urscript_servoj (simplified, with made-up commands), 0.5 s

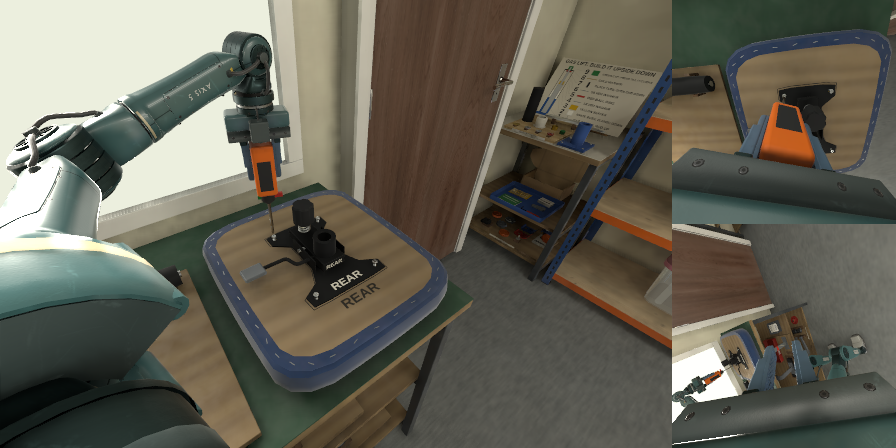R joints 65 97 -57 101 -54 73 30, 405 -418 292, 34 54 -77, -33 -70 -63, 24. L joints 78 71 -61 77 -97 108 59, 453 514 251, -2 -1 -100, 82 -58 -1, 42. Torso joints 417. Base. Head 38 38. Camera 98 54 557, 62 49 -61, 62 -79 0
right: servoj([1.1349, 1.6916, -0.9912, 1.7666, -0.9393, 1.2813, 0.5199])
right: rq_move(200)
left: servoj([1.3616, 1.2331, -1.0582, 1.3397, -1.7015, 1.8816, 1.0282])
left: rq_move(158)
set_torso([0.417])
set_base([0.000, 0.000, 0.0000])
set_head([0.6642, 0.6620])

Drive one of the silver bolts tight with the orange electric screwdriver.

right: servoj([1.1346, 1.6925, -0.9920, 1.7663, -0.9383, 1.2808, 0.5183])
left: servoj([1.3519, 1.2356, -1.0597, 1.3429, -1.7010, 1.8709, 1.0289])
left: rq_move(180)
set_base([0.000, 0.000, 0.0001])
